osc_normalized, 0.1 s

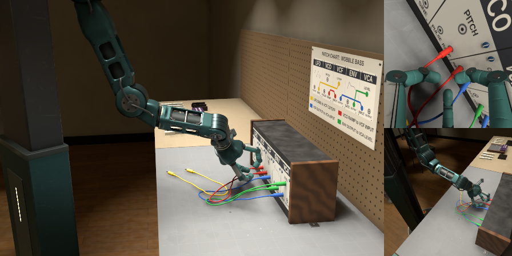R 511 -241 56, 62 -35 -70, -17 -93 32, 29, tips 0 -23 136, 18 11 136, -21 12 137. Base. Camera -482 -1096 576, 62 73 -27, 76 -65 -2

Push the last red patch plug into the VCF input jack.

[-0.029, 0.073, 0.016, -0.066, 0.006, 0.127, 0.56, 0.000, 0.000, 0.000, 0.000, 0.000, 0.000, 0.009, -0.004, 0.001, 0.000, 0.000, 0.000]
